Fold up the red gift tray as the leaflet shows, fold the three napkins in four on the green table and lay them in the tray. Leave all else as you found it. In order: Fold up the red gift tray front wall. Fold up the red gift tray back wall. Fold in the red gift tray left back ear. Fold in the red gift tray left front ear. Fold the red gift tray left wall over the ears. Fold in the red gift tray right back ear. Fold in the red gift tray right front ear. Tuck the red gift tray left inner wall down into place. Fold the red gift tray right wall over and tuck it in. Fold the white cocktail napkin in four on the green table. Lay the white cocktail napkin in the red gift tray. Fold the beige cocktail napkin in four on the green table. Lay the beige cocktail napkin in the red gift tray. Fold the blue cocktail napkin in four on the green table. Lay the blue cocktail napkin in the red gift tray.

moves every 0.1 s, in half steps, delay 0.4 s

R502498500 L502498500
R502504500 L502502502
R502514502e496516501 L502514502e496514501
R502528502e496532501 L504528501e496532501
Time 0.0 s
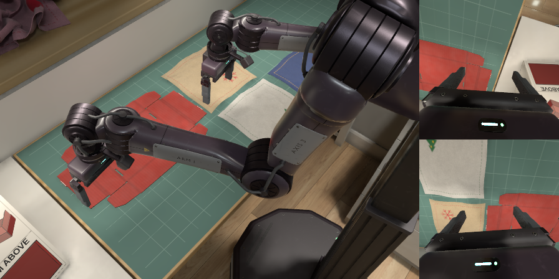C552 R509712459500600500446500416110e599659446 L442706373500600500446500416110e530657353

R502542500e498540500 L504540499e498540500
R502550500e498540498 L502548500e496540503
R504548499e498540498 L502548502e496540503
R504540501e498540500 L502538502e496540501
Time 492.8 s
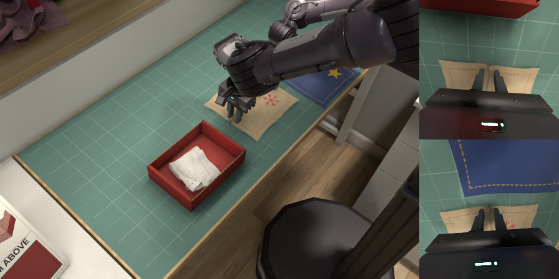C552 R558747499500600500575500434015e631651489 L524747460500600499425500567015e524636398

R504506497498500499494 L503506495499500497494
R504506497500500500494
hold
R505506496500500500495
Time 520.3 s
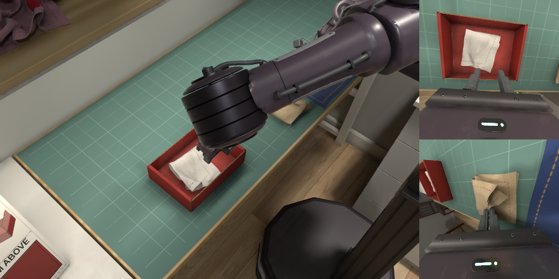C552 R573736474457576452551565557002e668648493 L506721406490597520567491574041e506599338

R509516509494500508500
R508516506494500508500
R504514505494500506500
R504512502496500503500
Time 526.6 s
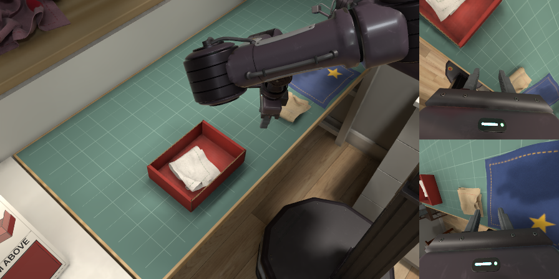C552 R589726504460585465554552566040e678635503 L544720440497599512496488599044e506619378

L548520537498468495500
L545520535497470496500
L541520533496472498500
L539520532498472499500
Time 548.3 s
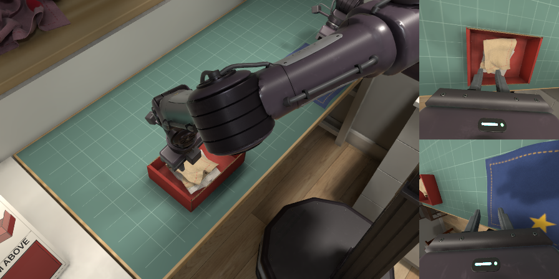C552 R589726504460585465554553566040e678635503 L489718398503598522567482572031e507597334

hold
L504498497
hold
hold
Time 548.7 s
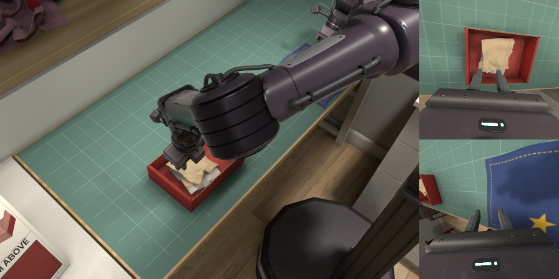C552 R588726504460585465554552566040e678635503 L489718398501597523567482572031e509596332

hold
R501500498500504496500
R499500497499512488500
R497502496498518483500
R497504494497524480500
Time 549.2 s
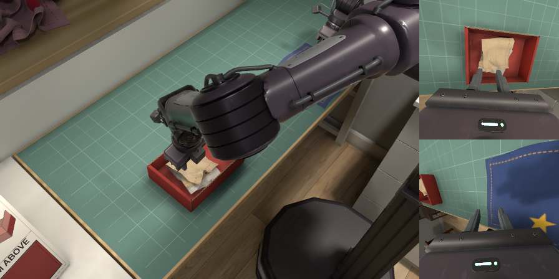C552 R589726504460585465554552566040e678635503 L490717398501597523567482572031e509596332

R497504494495526479500
R496502495497526480500
R496504495497528480500
R497506494499528481500
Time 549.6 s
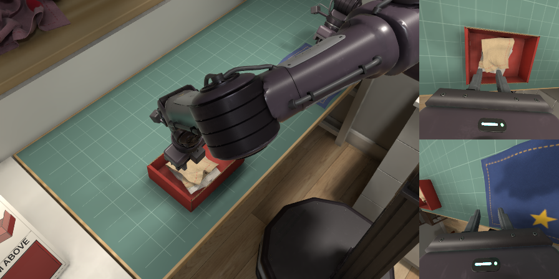C552 R588727504466588468566547559040e676636502 L490717398501597523567482572031e509596332

R497506494499528481500
R496506495500528484500
R497506496500528484500
R497506496501528485500
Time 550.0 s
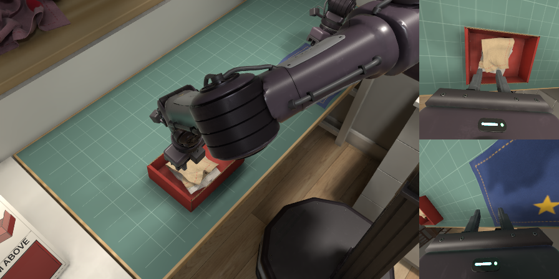C552 R587728502473592472583537541040e672639502 L490718398501597523567482572031e509596332

R496506495502528488500
R497506494502528488500
R498508495503530486500
R496508495505532487500
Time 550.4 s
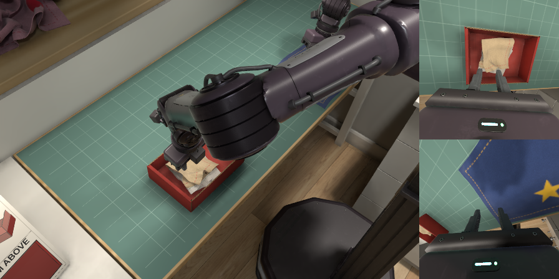C552 R585729502480595477594525522040e669642500 L490717398501597523567482572031e509596332

R496510495504534488500
R496510495504534488500
R496510495507534488500
R496512495507534488500
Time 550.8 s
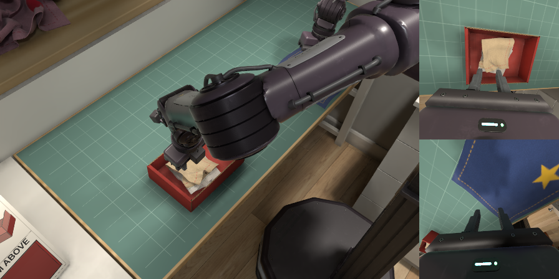C552 R584731501485597482599516503040e666644499 L490717398501597523567482572031e509596332

R497514496506532489500
R497514496505530491500e482516479
R499514497504530493500
R500516496504528493500
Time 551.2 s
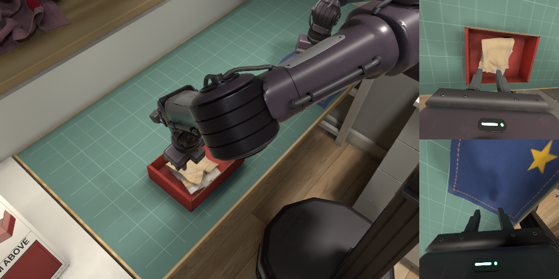C552 R583733500490599489597507477040e663647496 L490718398501597523567482572031e509596332

R500518496506524494500
R501520498505522496500
R501524498502520496500
R503526499504516497500
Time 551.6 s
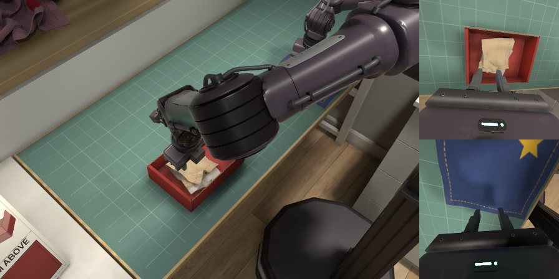C552 R582737499496600495587501452040e658651491 L489718398501597523567482572031e509596332

R502522501504512497500
R503518499501508498500
hold
hold
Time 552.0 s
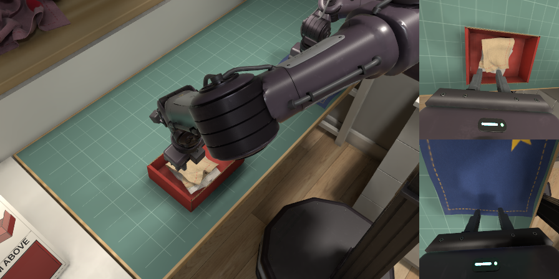C552 R582742498499600498579499439040e657652489 L490718398501597523567482572031e509596332

hold
hold
R502502501
R502506501
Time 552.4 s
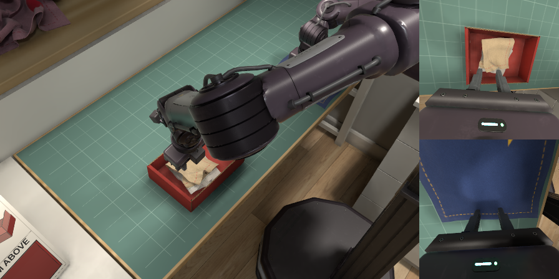C552 R582746498501600499575499434040e656653488 L489718398501597523567482572031e509596332

R503510499
R503510499
R503510499
hold
R504506500
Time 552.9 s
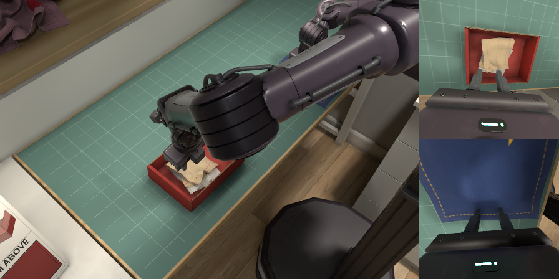C552 R581746498500600499575499434040e655653488 L490718398501597523567482572031e509596332

R504504500500502500500
R502504496
R498504492
R490504485
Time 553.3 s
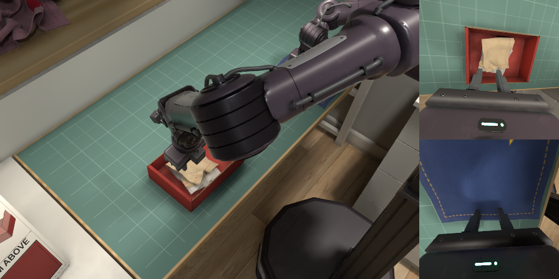C552 R581747498500600500575500434040e655653488 L490717398501597523567482572031e508596332

R485502478
R480502473
R476504469
R476504469
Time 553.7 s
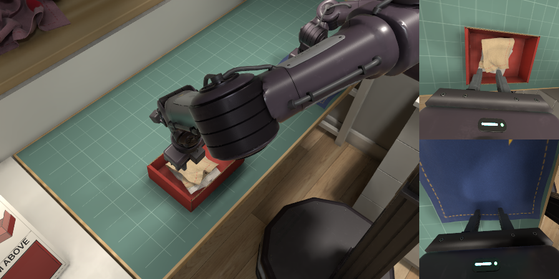C552 R581747498500600500575500433040e655653487 L490718398501597523567482572031e508596332

R474504468
R476502469
R474502468
R476502469
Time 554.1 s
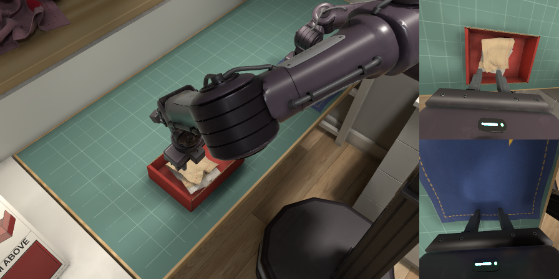C552 R576747493500600500575500433040e652654486 L490718398501597523567482572031e509596332

R476504469
R476504469
R474504468
R476504469
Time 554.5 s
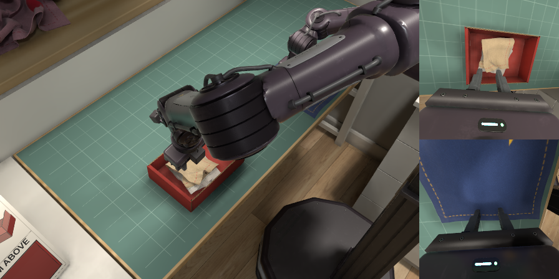C552 R571747487500600500575500433040e647656483 L490718398501597523567482572031e509596332

R476502469
R476502469
R476502469
R476504469
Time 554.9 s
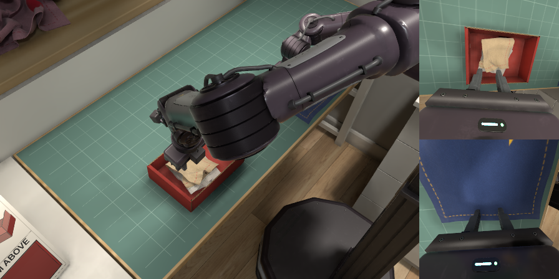C552 R564747480500600500575500433040e641657480 L490717398501597523567482572031e509596332

R476504469
R474504468
R476504469
R476504469
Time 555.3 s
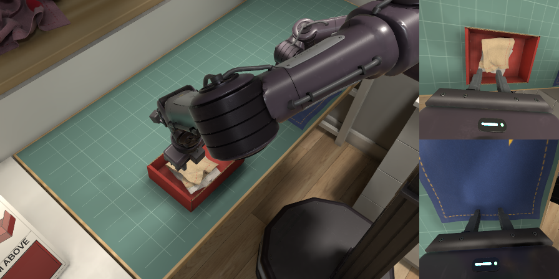C552 R558747474500600500575500433040e636657478 L490718398501597523567482572031e509596332

R476502469
R476502469
R476502469
R476502469
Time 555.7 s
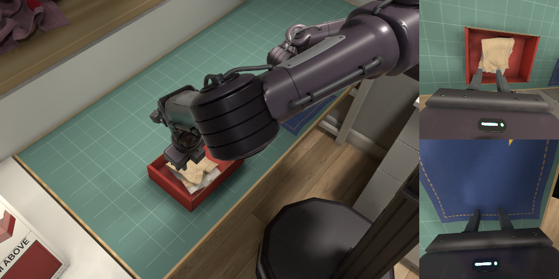C552 R553747468500600500575500433040e631657475 L490717398501597523567482572031e508596332

R476502469
R476502469
R475502471
R477502472
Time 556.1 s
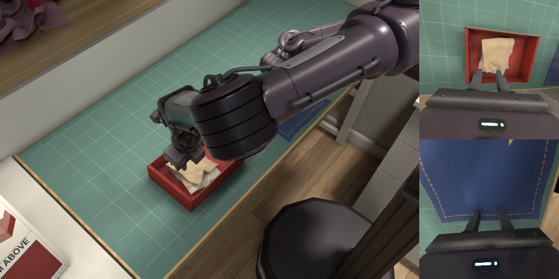C552 R547747462500600500575500433040e626656472 L490718398501597523567482572031e509596332

R480502473
R483502477
R489502483
R493502487
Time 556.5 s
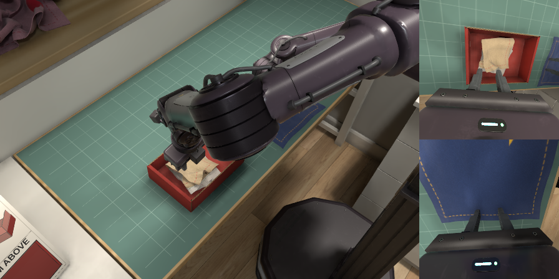C552 R542747456500600500575500433040e620655469 L490717398501597523567482572031e509596332

hold
R502502496
hold
hold
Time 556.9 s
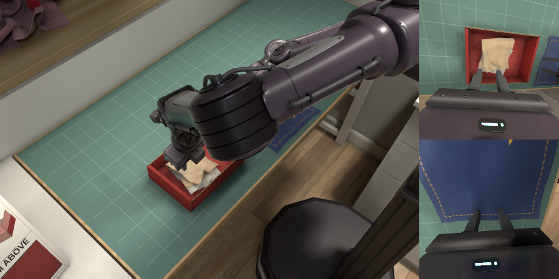C552 R537747452500600500575500433040e615653466 L490718398501597523567482572031e509596332

R504492497 L508496506498494499500
R505482498 L516494513497486496503
R507472504 L524490522496480495500
R512468511 L532488529494474494504
R517470518 L534490530494472494500
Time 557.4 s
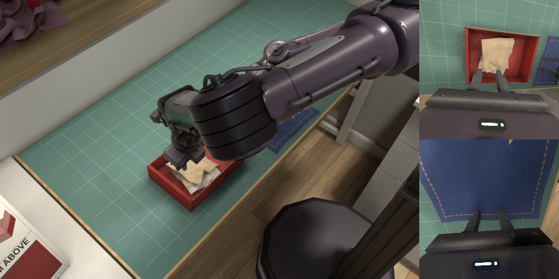C552 R537746451500600500575500433040e614653466 L490717398501597523566482573031e509596332

R525476525500498500500 L534492530496472495500
R531480530 L533496531496472495500
R532482533 L531498530494472494500
R532486533 L530500532494470494500
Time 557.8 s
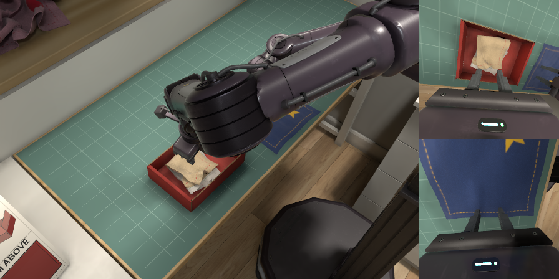C552 R538741453500600500575500433040e618654467 L495716403501598520552483583035e507597334

R533490531 L533500531497470494503e487510536
R533494531 L533500531496472495500
R530496529 L532500533496472495504
R530496529 L534504534496470495500
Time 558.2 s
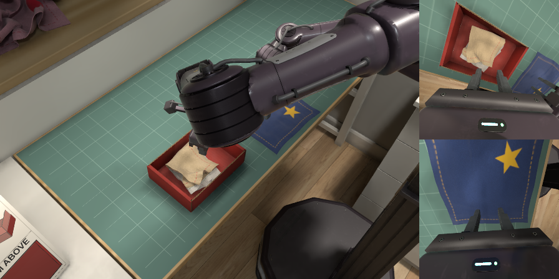C552 R545736460500600500575500434040e627657469 L502715411501599515529485595035e505600341

R531496530 L532504533496470495500
R533498531 L532504533496470495500
R531498530 L532506533496472495500
R531498530 L532506533495472497500
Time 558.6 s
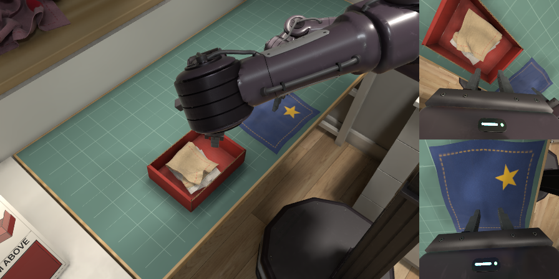C552 R552735467500600500575500434040e634658471 L509716418502599513506487599039e502603349

R530496529 L532504533495470497500
R531498528 L533506536496470498500
R529498527 L533508536496470500500
R527498526 L535510537496470500500
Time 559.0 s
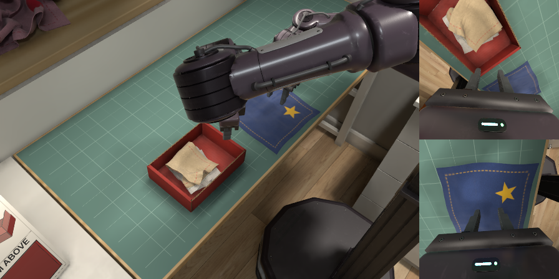C552 R558735474500600500575500434040e640659473 L516717426503599510484491598039e502607358

R525498525 L536514540494468499500e507522563
R524500522 L536520542493468501500e513528568
R521500520 L537524545493468501500e521536566
R520504518 L539528541493468501500e524536561
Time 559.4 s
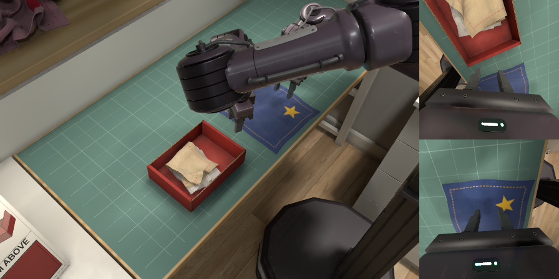C552 R564734480500600500575500434040e643659474 L522719433502600507464494593039e502611365

R518510517 L535530537495470502500
R517516514 L527532530497476501500
R514520512 L522534523497482501500
R510520507 L517536518499486502500
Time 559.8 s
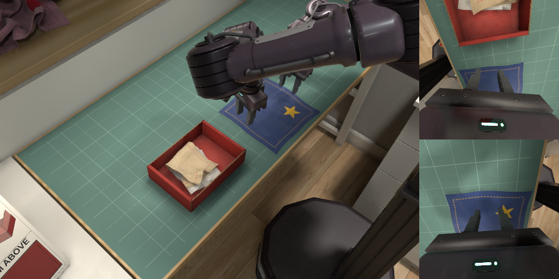C552 R569735485500600500575500434040e648658476 L531725444501600502439499579039e506620382

R505518503 L515536515500490500500
R503516499 L510536507500494500500
R501516498 L505536503502496501500
R501518498 L503534499
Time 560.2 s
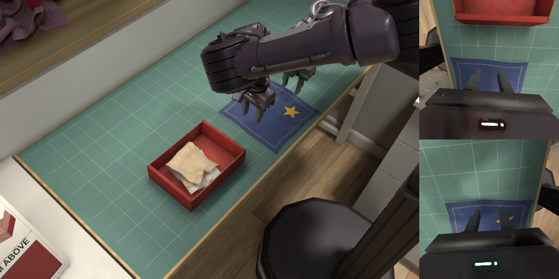C552 R572739488500600500575500434040e650657478 L536733450500600499428500569039e512626390

R499518497 L501530498
R501514498 L501522498
R501508498 L501514498
R501504498 L501506498
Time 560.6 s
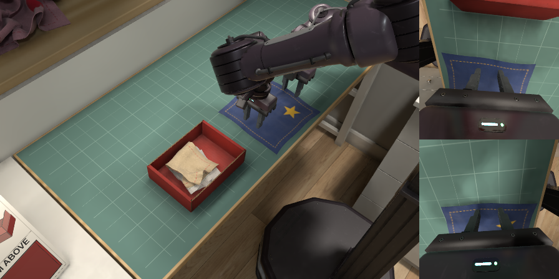C552 R572743488500600500575500434040e650657480 L537741451500600499425500566039e516631392

hold
hold
hold
L500500500
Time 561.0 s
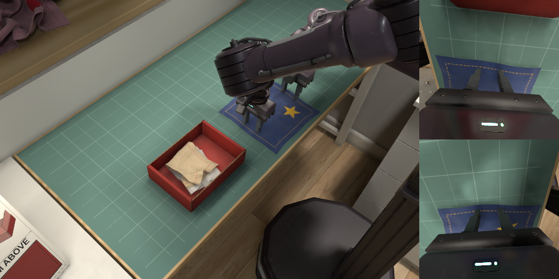C552 R572746488500600500575500434040e649657481 L537745451500600500425500567039e518632393

R503500499 L500502500
R503502499 L501504498
R501502498 L502506496
L503506499
R501500498 L503506499
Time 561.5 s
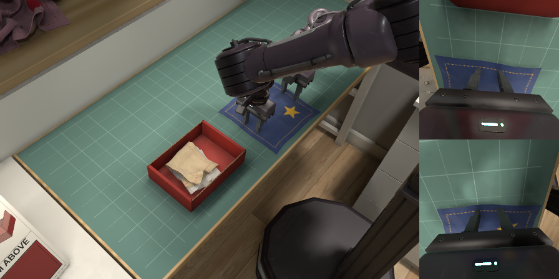C552 R572746488500600500575500434040e649657481 L537745451500600500425500566039e518632393

R501500498500500500491 L503508499501500498490
L503508499501500498490
R500500500 L503508499500500500490
R500502500 L503506499
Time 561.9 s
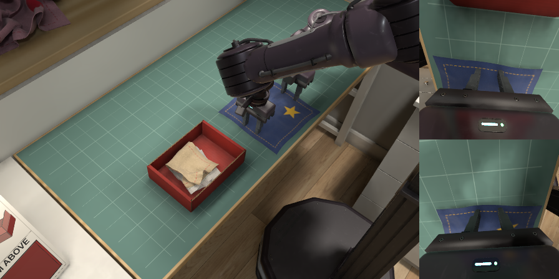C552 R572746488500600500575500434040e649657481 L537747451500600500425500566039e518633393

R501504498
hold
R501504498500500500490 L502506496501500498490
L502506496501500498490
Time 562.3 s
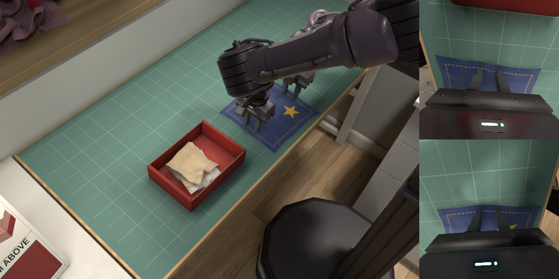C552 R572747488500600500575500434031e649657481 L537747451500600500425500566030e519633394

R503502499
hold
R503504499498500499490 L502506496500500500490
R504504497498500499490 L502506496500500500490
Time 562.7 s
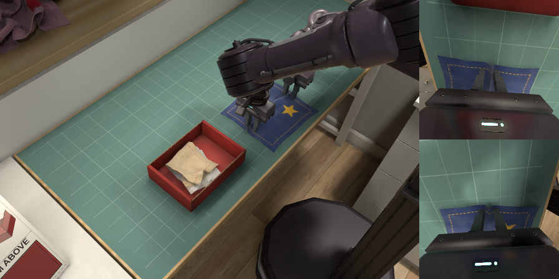C552 R572747488500600500575500434022e649657481 L537747452500600500425500566020e518633394

R504504497500500500500 L502506496498500499490
R504506497
L502508496500500500500
hold
R504504497498500499494 L503506495500500500494
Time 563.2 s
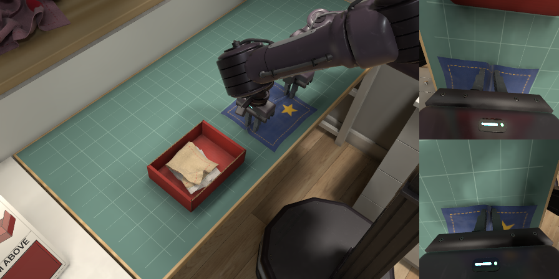C552 R571747488500600500575500434012e649657481 L537747452500600500425500566020e519633394

R504504497498500499494 L501506494498500499495
L501506494498500499495
R504506497
hold
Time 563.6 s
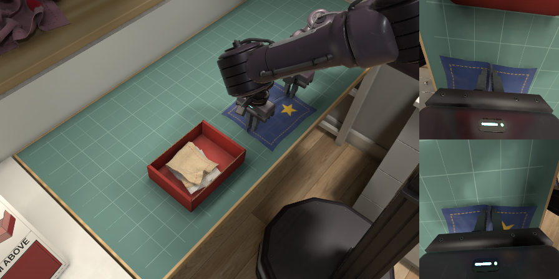C552 R571747488500600500575500434012e649657481 L537747452500600500425500566011e519633394

R504504497 L503508495
hold
hold
R504506497
